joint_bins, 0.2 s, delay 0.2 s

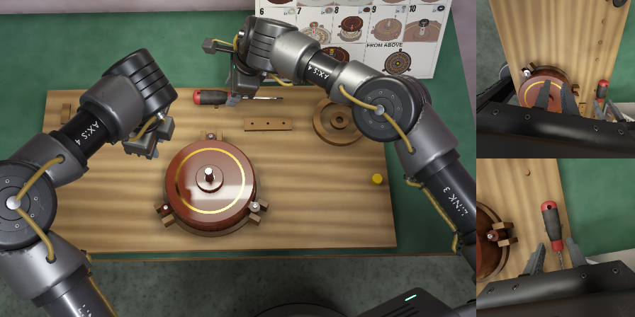R joints 101 -12 -132 40 -45 44 -94, 690 29 64, 7 28 -96, 97 -25 -1, 42. L joints 123 23 -120 94 -72 29 37, 558 213 178, 0 0 -100, 86 -51 0, 21. Torso joints 696. Base. Camera 143 167 1088, 35 -10 -93, -27 -96 0

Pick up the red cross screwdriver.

125 126 126 125 130 129 129 97 128 128 128 128 128 128 128 49 128 128 128 128
